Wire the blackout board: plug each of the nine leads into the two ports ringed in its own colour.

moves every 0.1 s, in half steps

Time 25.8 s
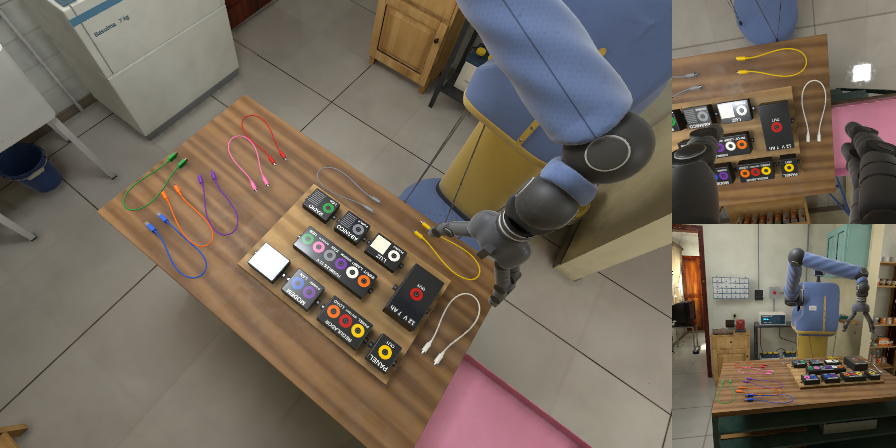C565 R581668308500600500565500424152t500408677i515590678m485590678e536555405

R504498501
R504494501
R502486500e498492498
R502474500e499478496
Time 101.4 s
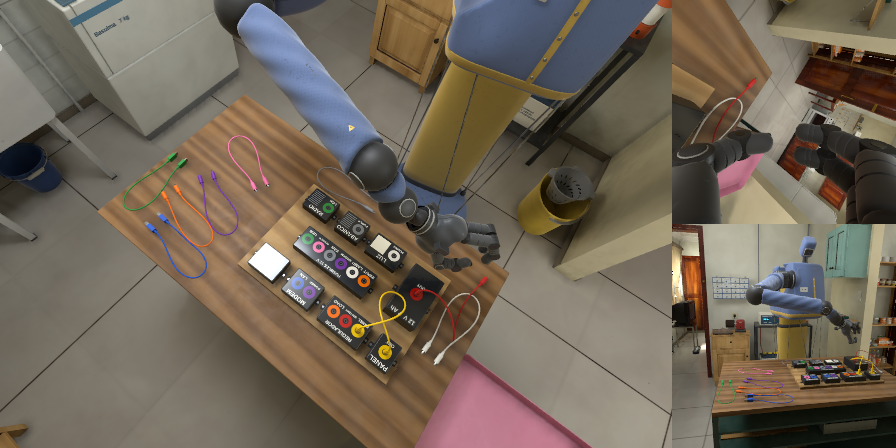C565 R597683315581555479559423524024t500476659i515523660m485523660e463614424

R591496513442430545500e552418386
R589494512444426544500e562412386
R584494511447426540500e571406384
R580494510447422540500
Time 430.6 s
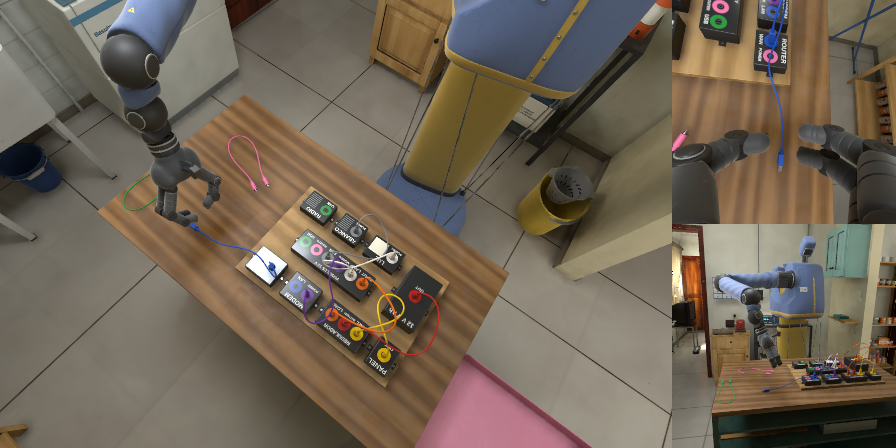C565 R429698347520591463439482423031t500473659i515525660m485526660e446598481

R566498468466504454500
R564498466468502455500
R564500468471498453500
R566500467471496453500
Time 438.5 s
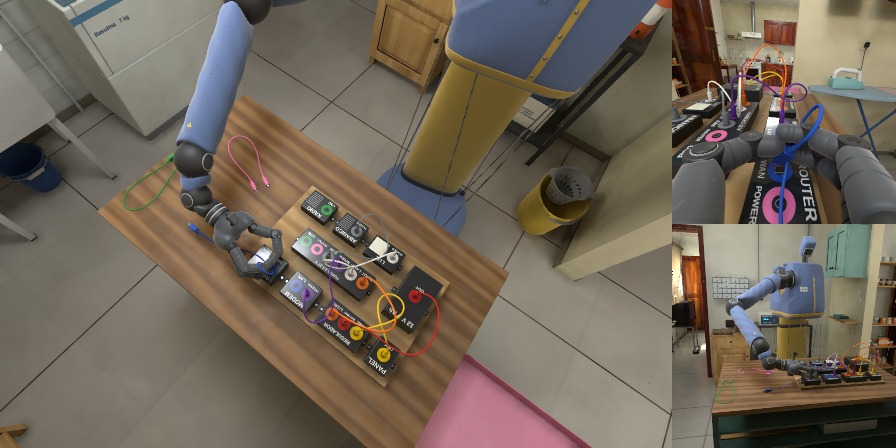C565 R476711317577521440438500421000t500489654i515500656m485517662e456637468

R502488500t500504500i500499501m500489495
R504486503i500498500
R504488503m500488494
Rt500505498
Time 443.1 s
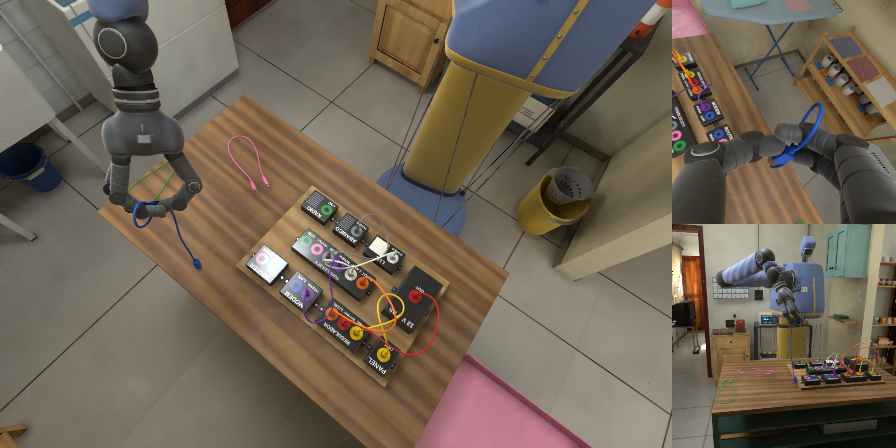C565 R431639318496581442407476473000t500490656i515499657m485517663e447590473

R487442502511514515500
R497462504509508508500
R504476501
R504486499t500513493i500492495m500480489e502488492
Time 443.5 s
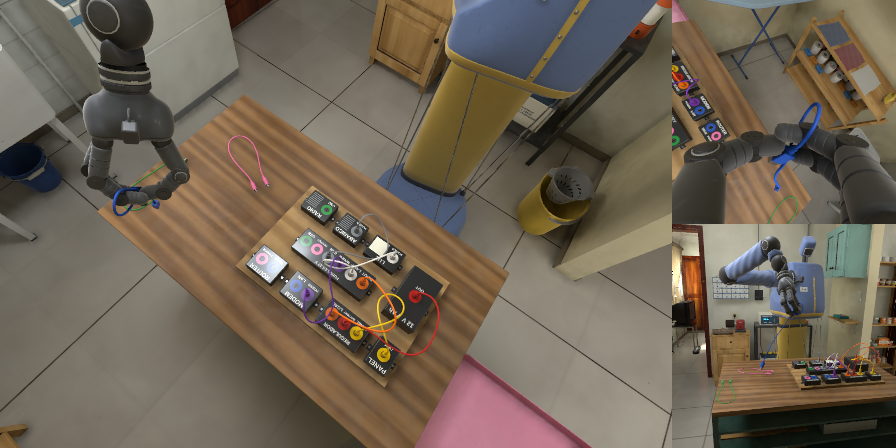C565 R429631318487584447407471477000t500490656i515499657m485517663e447586468

Rt500510495i500494496m500483490
Rt500507497i500497498m500485492
Rt500505498i500498499m500487493
hold
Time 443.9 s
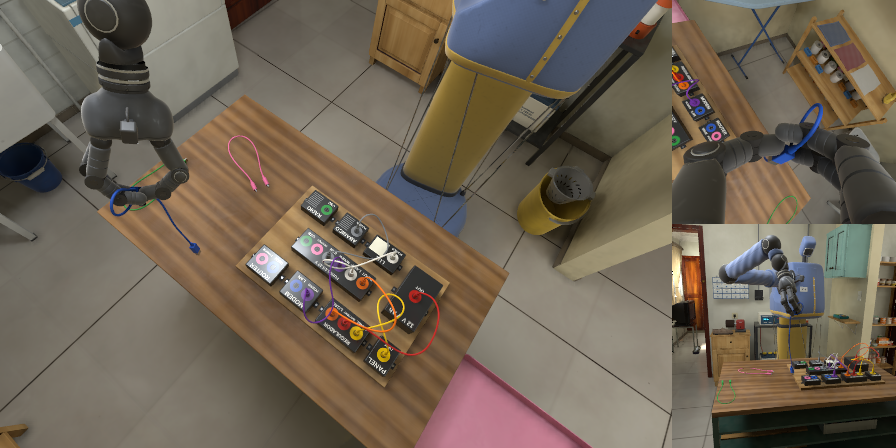C565 R429630318487584447407471477000t500489656i515499658m485517663e447584467

hold
hold
hold
hold
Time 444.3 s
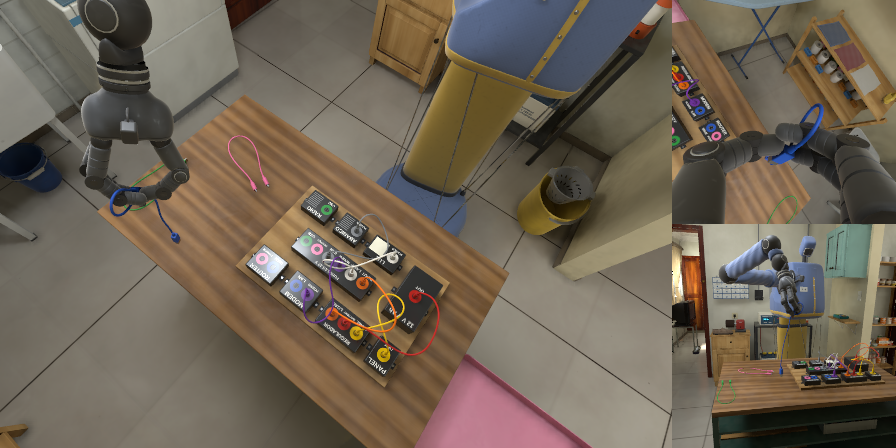C565 R429630318487584447407471477000t500489656i515500658m485517663e447584467

hold
hold
hold
hold
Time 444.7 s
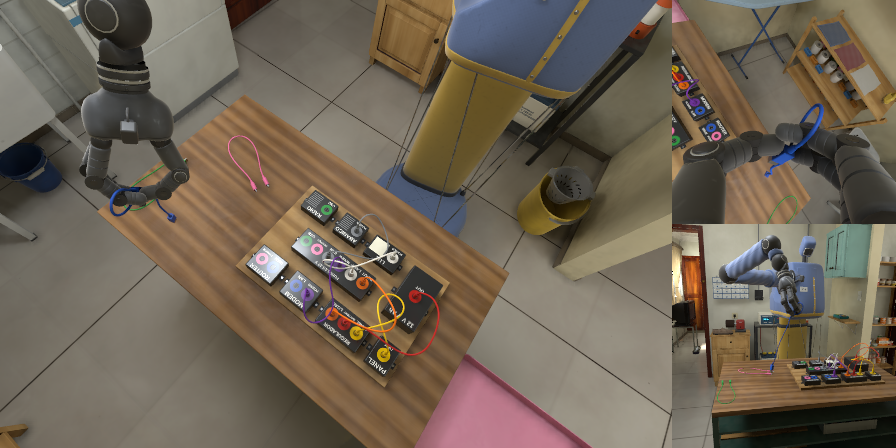C565 R429630318487584447407471477000t500489656i515500658m485517663e447584467

hold
hold
hold
hold
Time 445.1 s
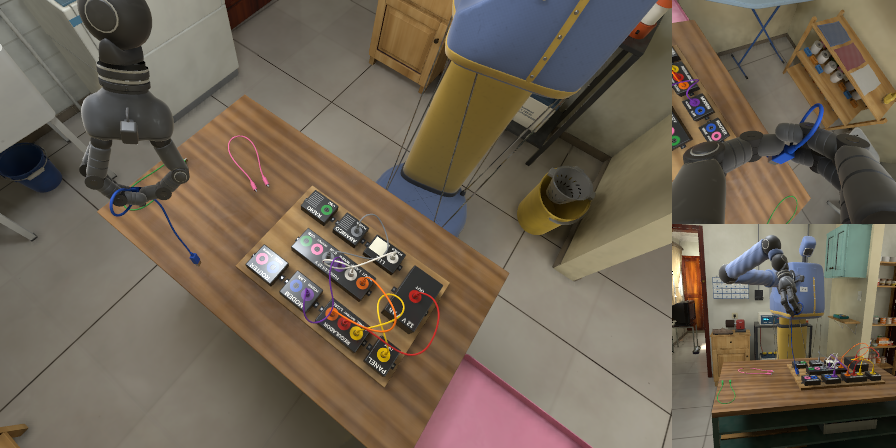C565 R429630318487584447407471477000t500489656i515500658m485517663e447584467

hold
hold
hold
hold
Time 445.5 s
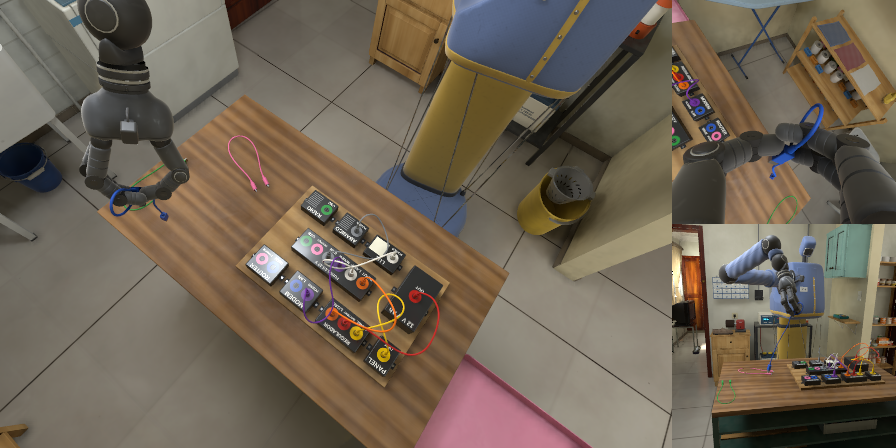C565 R429630318487584447407471477000t500489656i515500658m485517663e447584467

hold
hold
hold
hold
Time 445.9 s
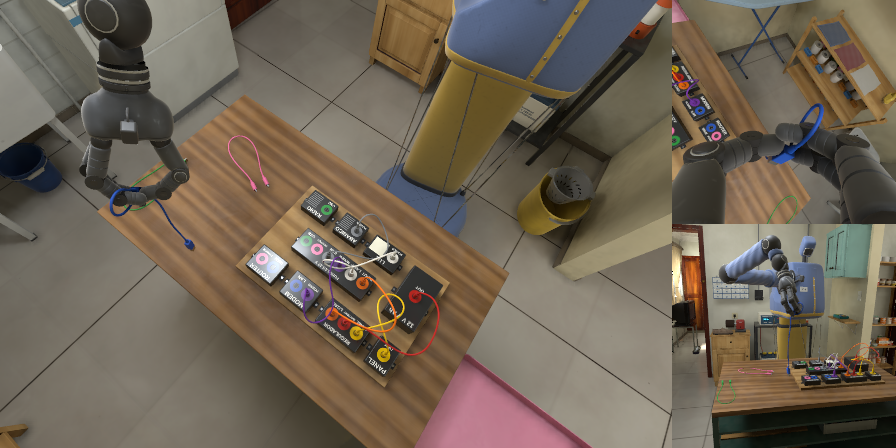C565 R429630318487584447407471477000t500489656i515500658m485517663e447584467

hold
hold
hold
hold
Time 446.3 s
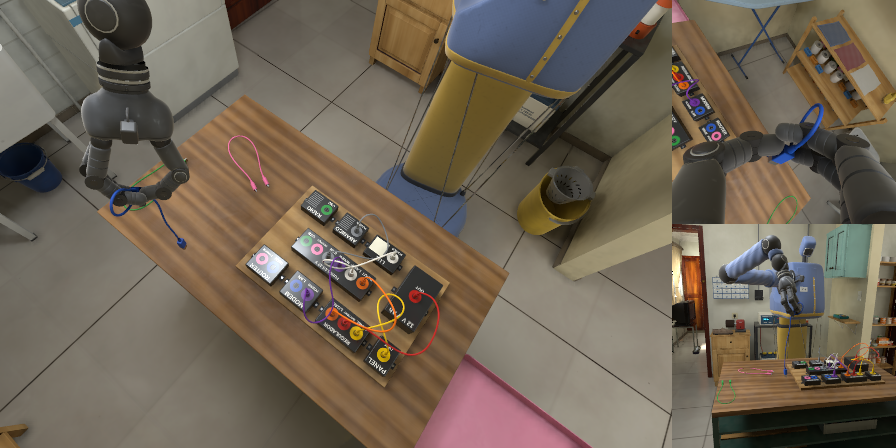C565 R429630318487584447407471477000t500489656i515500658m485517663e447584467

hold
hold
hold
hold
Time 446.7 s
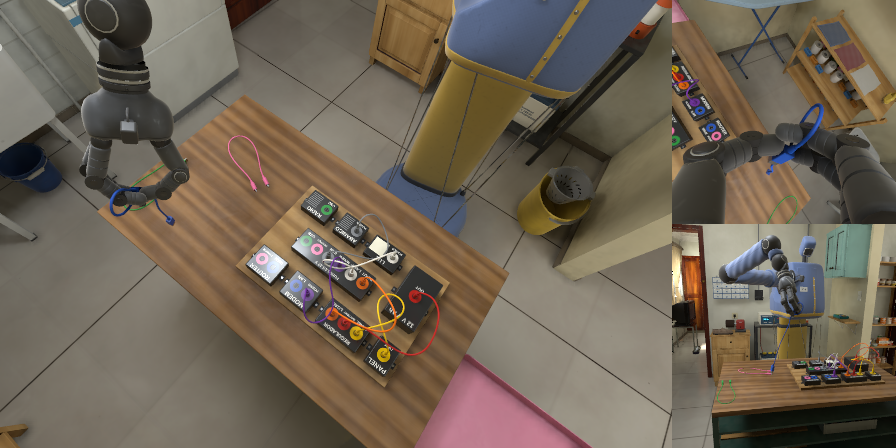C565 R429630318487584447407471477000t500489656i515500658m485517663e447584467

hold
hold
hold
hold
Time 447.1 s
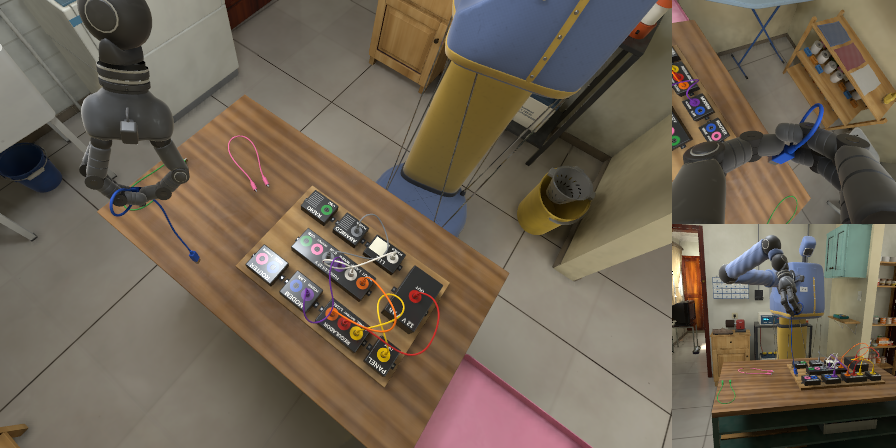C565 R429630318487584447407471477000t500489656i515500658m485517663e447584467

hold
hold
hold
hold
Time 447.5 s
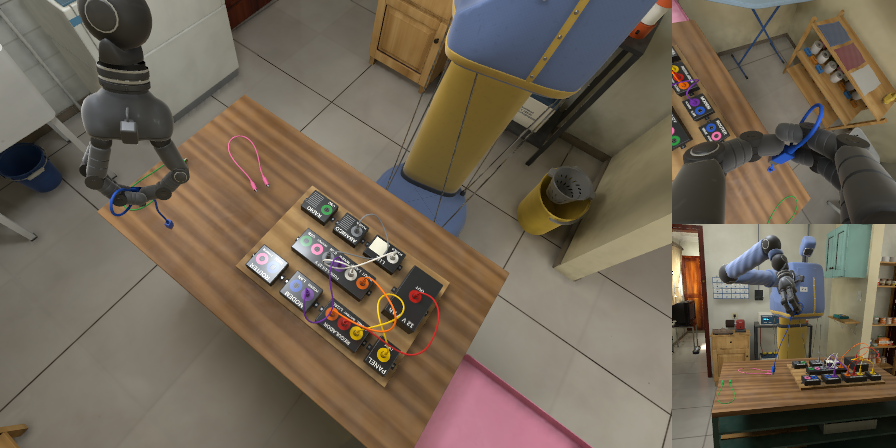C565 R429630318487584447407471477000t500489656i515500658m485517663e447584467

R502498511
R502500521
R498504540502502500500
R495508556
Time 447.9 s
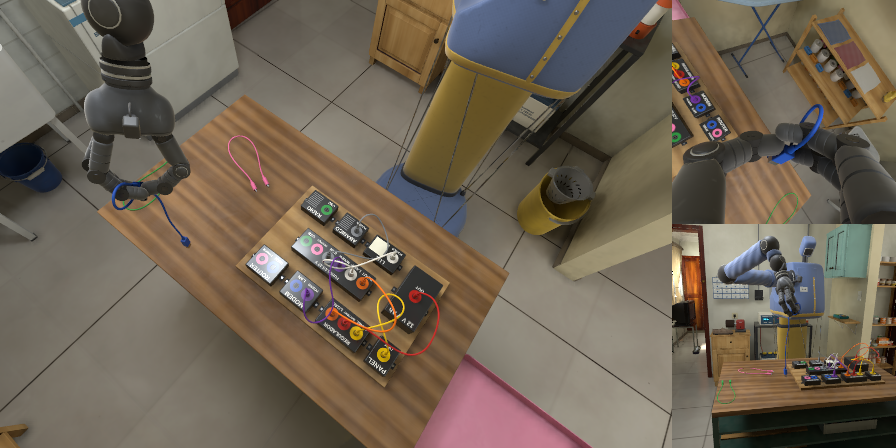C565 R428631322487584448407471478000t500489656i515500658m485517663e447585471

R491516576506500499500
R490522590511498498500
R488528598513500498500t500507497i500496498m500486493
R487534602515500499500t500509496i500495497m500484492
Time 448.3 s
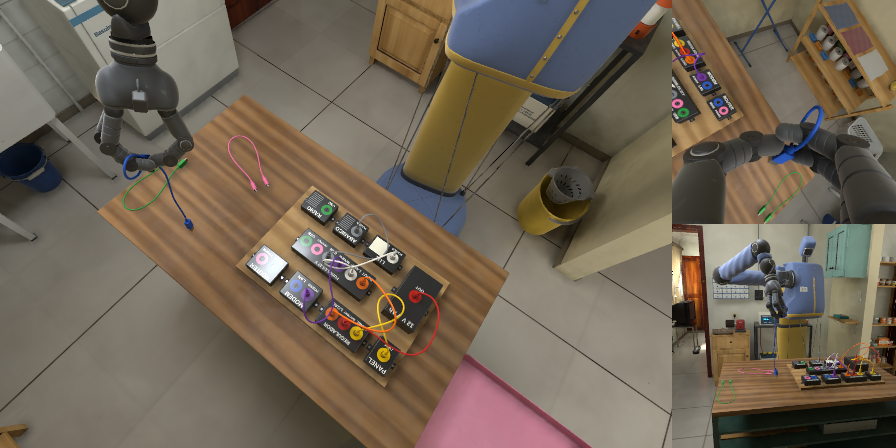C565 R426637340487587453407473476000t500489656i515500658m485517663e446586485

R488538600519500498500t500510495i500493496m500483491e500502551
R489542596521500496500t500512493i500492495m500481489
R489548594521500496500t500514492i500491494m500480488
R490552590521500496500t500515491i500490493m500479487
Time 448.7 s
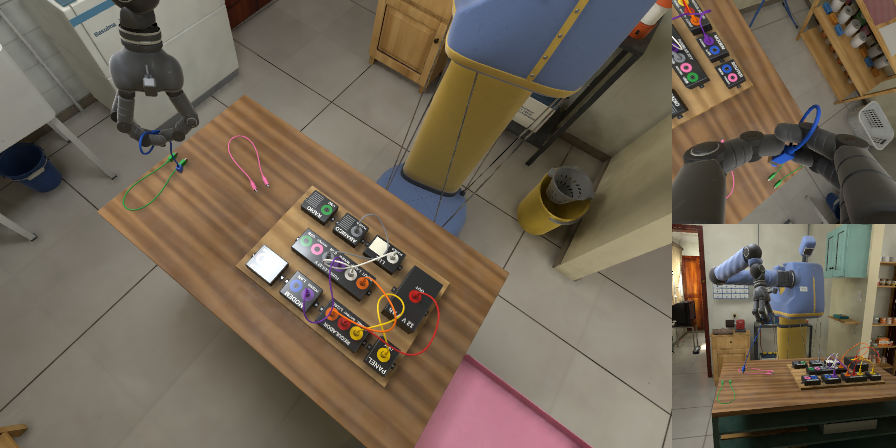C565 R423647361489593465406478473000t500489656i515499657m485517663e446587496

R488552587521500498500
R489554584521500498500
R489556582521500498500t500513492i500492494m500480488
R492558578521500496500t500510495i500494496m500482490
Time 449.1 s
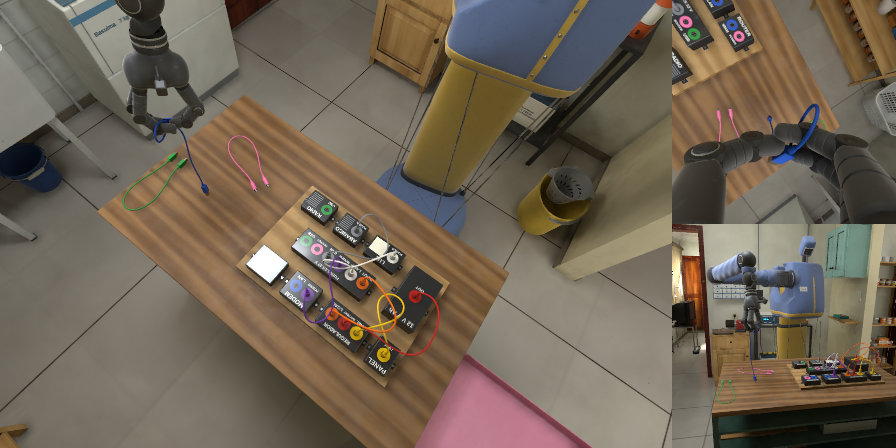C565 R420658378490597477406483470000t500490656i515498657m485517663e447585503

R493562574521500496500t500512493i500493495m500481489e504472511
R491566572521500498500t500514492i500491494m500479488e503476507
R491570572523500499500t500515491m500479487e500488498
R492572570523500499500t500513492m500480488e499498494
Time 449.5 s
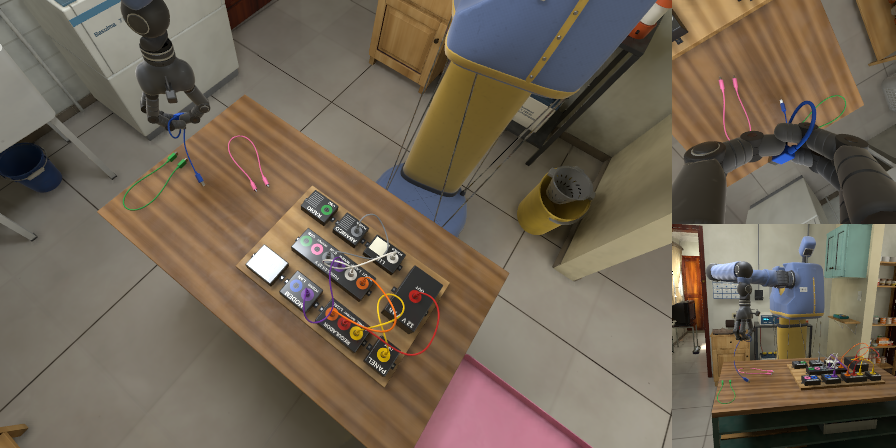C565 R417674395493599493406491468000t500490656i515498657m485516663e448581506

R493574562521500498500t500514492m500480488e498502489
R492578560519502498500t500513492
R495578556516500499500t500514492
R495580552515500499500t500512493i500492495m500481489
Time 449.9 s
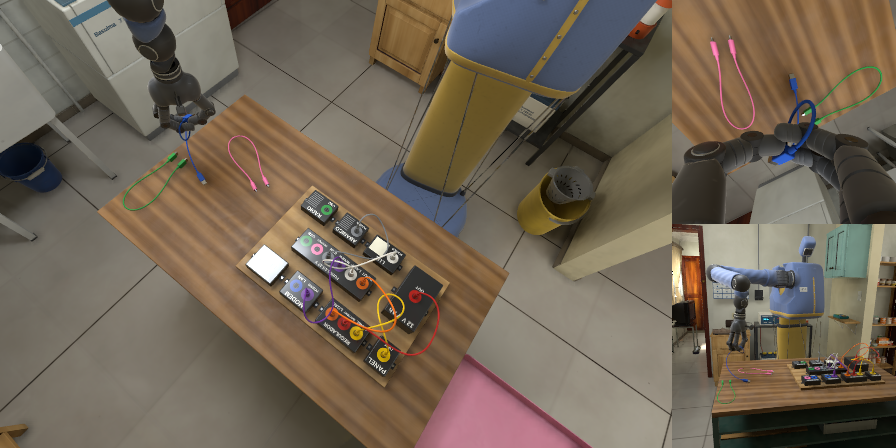C565 R415691408494600507405497467000t500490656i515498657m485516663e447583504

R496584548511500498500t500509495i500495497m500484491
R496584540508500500500t500506498i500497499m500486493
R497586536t500508496i500496497m500485491e499518494
R498580530t500510495i500494496m500483491
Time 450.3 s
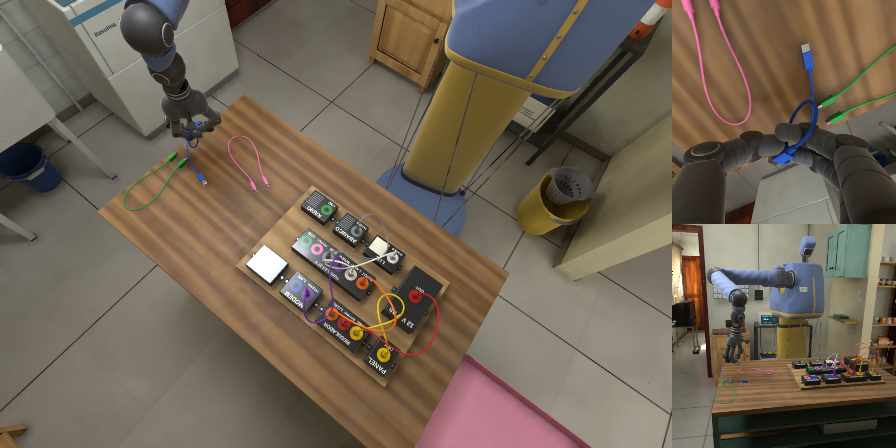C565 R414708417495599514405500467000t500489657i515499658m485516663e447587503

R499566524t500512493i500493495m500482490
R501552516t500514492i500491494m500480489
R502534509t500515490i500490493m500479487
R503520505
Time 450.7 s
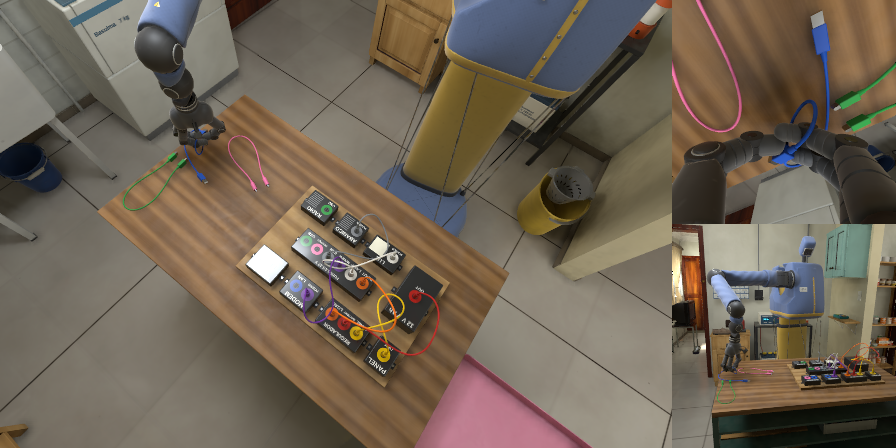C565 R413723421495599514405500468000t500490656i515498658m485516663e447590503

R502506502t500514492i500492494m500480488
Rt500510494i500494496m500483490
R504496501t500507497i500497498m500486492
Rt500506498i500498499m500487493
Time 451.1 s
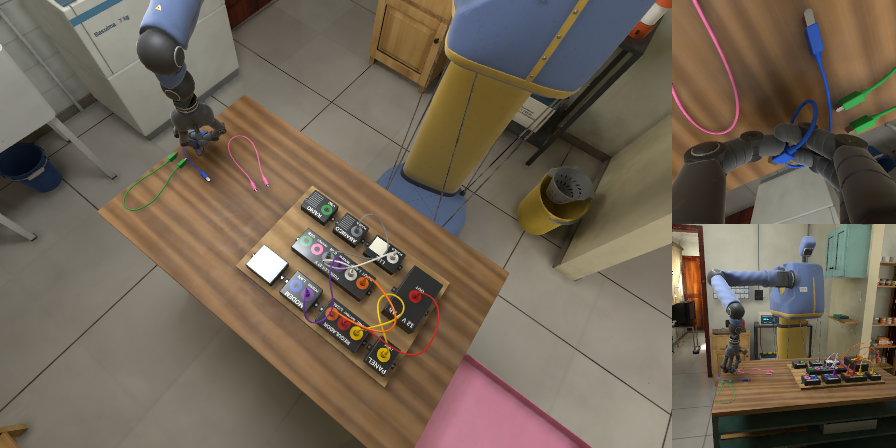C565 R413724421495599513405500467000t500489656i515498658m485516663e447591503

hold
Rt500506497
R504498501
R509508496
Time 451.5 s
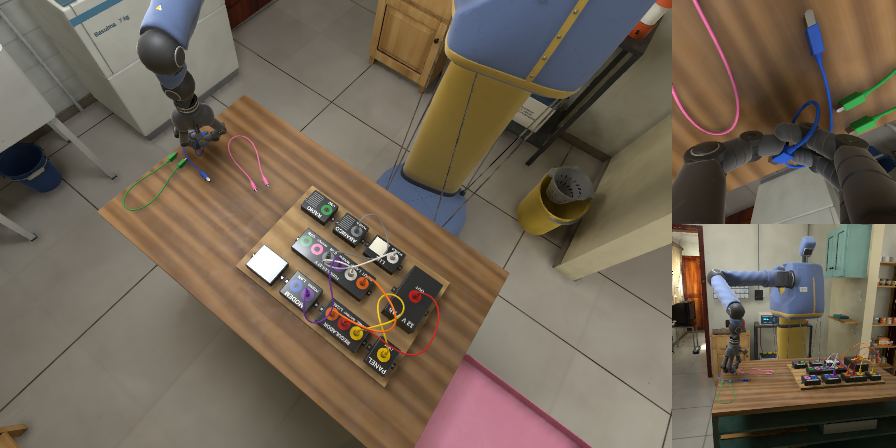C565 R413724421495599513405500467000t500489657i515499658m485516663e447591503

R514516493
R514518491
R511512494
R507504497
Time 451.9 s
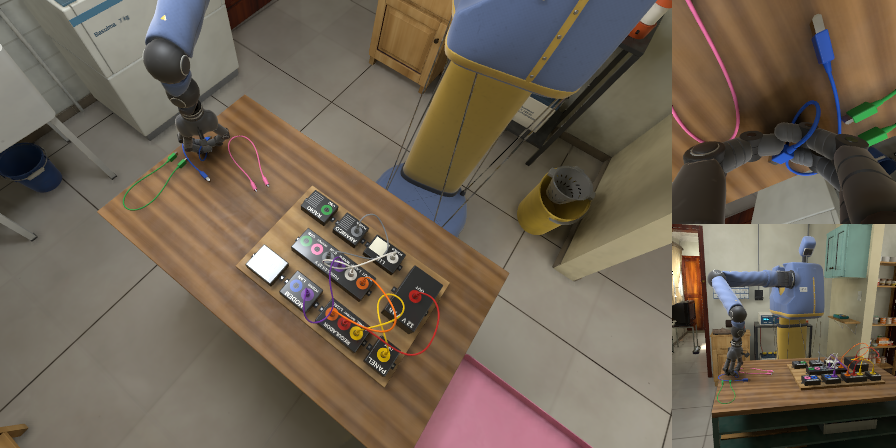C565 R415728420495599513405500467000t500489657i515499658m485516663e447592500

R504498501
R504496501
hold
hold
R502500500
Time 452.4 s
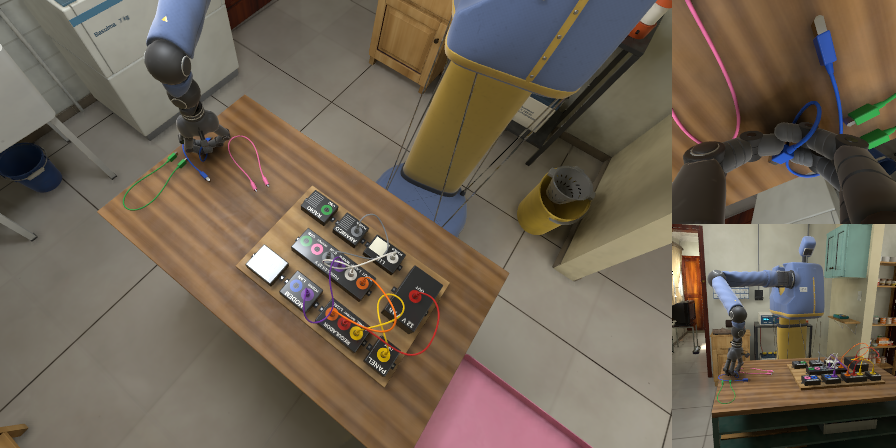C565 R416729419495599513405500467000t500489657i515499658m485516663e447592500

R502502500
R504502501
R504502501
R504504503
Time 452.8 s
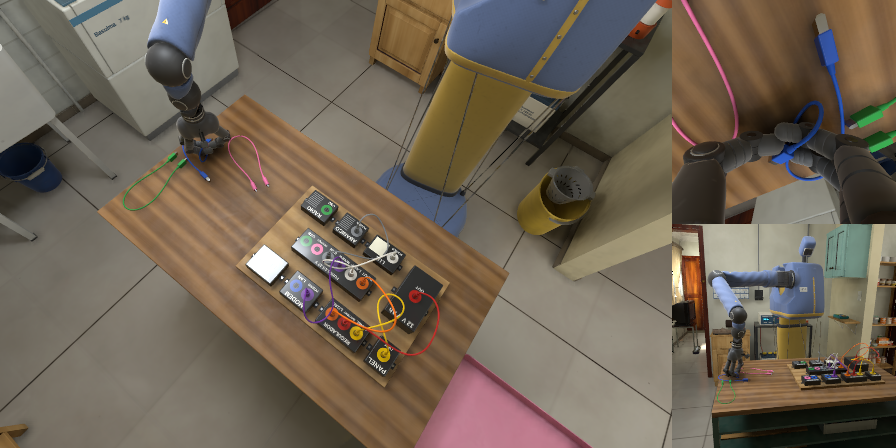C565 R416730419495599513405500467000t500489657i515499658m485516663e447593500

R502504502
hold
R504496501t500508496i500496497m500486492
hold
hold
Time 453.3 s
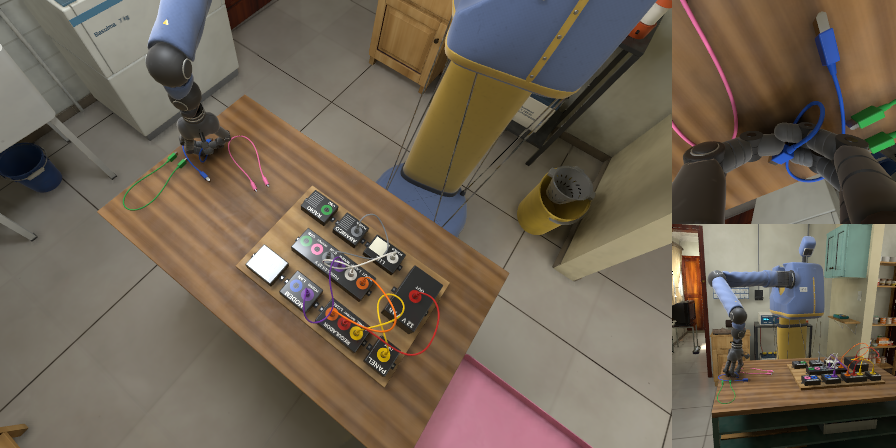C565 R416731419495599513405500468000t500489657i515499658m485516663e447593500

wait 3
R502496502t500506498i500499499m500488494
Rt500494506i500514507m500501501
Rt500476512i500529512m500519508
Rt500470512i500537512m500525508
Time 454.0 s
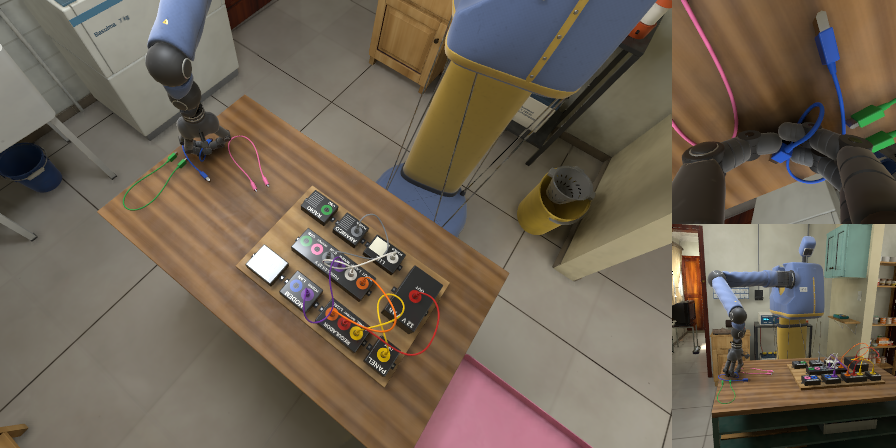C565 R415730420495599513405500467007t500483661i515506661m485519665e447593500

Rt500470509i500538511m500528508
Rt500474505i500540508m500523505
R502512502t500479502i500536506m500518503
Rt500486500i500533505m500513502
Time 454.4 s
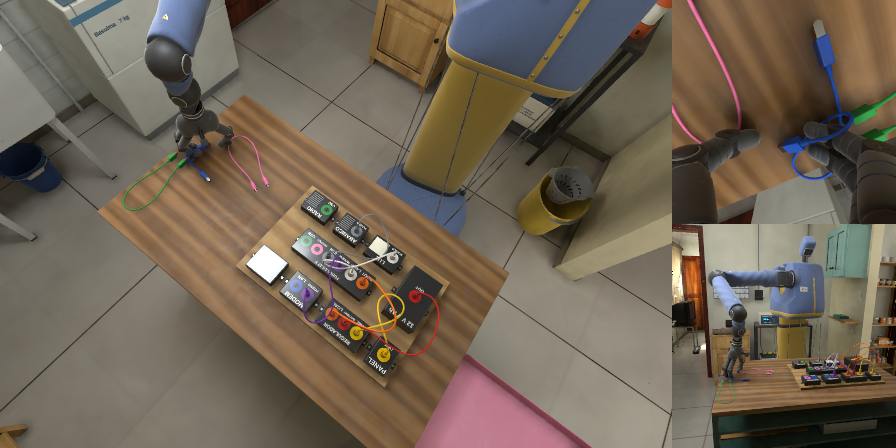C565 R416728419495599512405499467062t500456667i515536668m485545672e447592501

Rt500494498i500529504
Rt500501497i500526504m500505501
Ri500524505m500503501
Rt500504500m500501501
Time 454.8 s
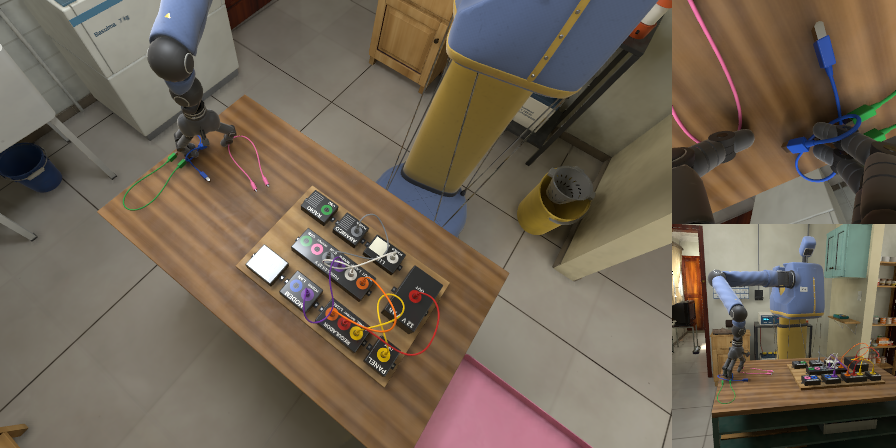C565 R416728419493599511406497467072t500453665i515545669m485550672e447592502

Rt500504504i500521506m500499501
Rt500502506m500498501
Rt500502505i500520507m500496501
Rt500501504m500494499
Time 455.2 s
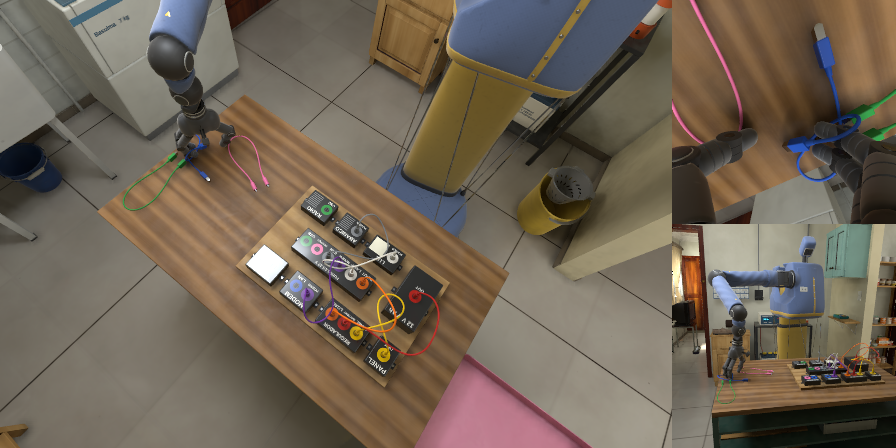C565 R416727419494599511406498467069t500456669i515547671m485548674e447592502

Ri500517505
R495522505i500516505
R495522505i500516504m500498499
R495520505i500516504
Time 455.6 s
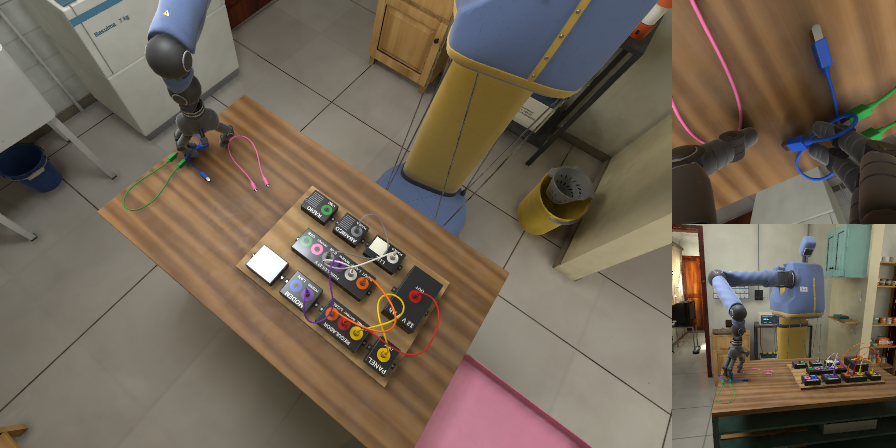C565 R416727419494599511406498467066t500455671i515545673m485543672e447592502

R495520503i500516504
R495516503i500515504
R493514503
R493508503t500503500i500516503
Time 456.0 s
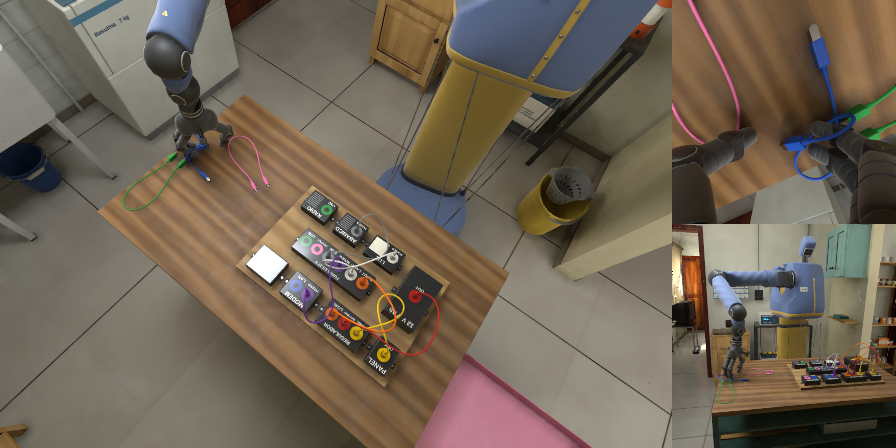C565 R415727419494599511406498467066t500454672i515542673m485543672e447592501

R495504503
R495500503t500502499
R497496504t500500499
R498492502i500512501
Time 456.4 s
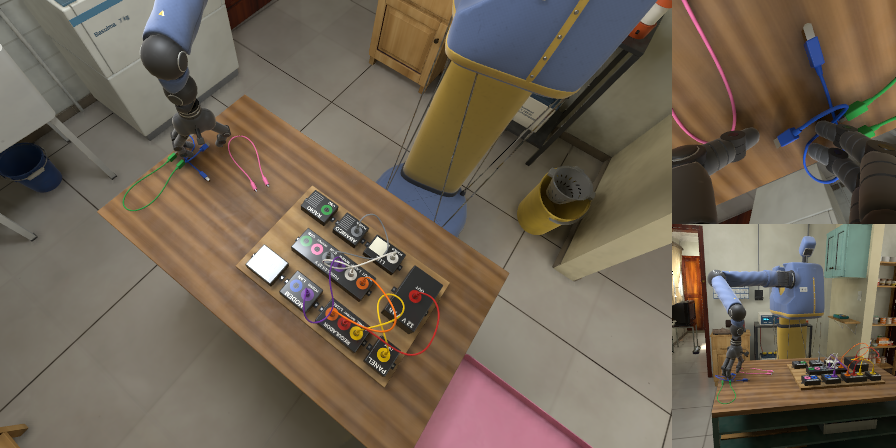C565 R414726419494599512406498467067t500457671i515552675m485543672e447592501

R500492500i500506500
R500490500i500498499
R502490500i500488497
R502492500i500486497
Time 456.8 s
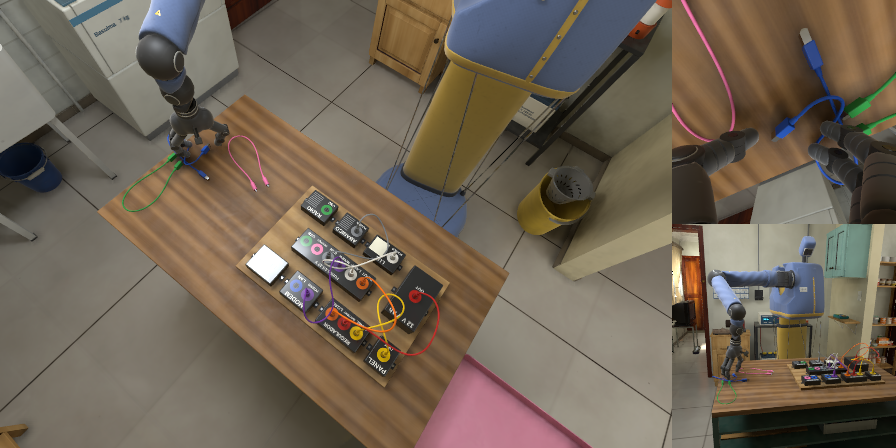C565 R413725419495599513405499467069t500456671i515554674m485543672e447592501

R500494500
R500494500
R500490502
R499484504i500499500
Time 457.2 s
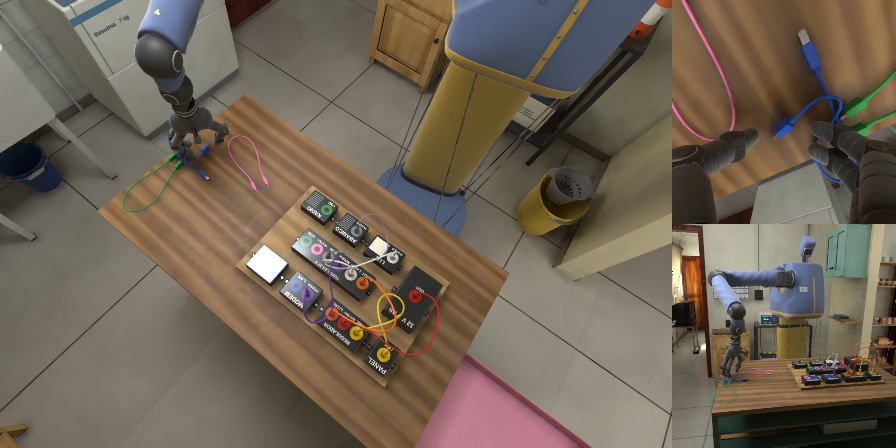C565 R412724418495599513405500467064t500457671i515543672m485543672e447591500

R498472508
R500458512
R498446518
R497440526
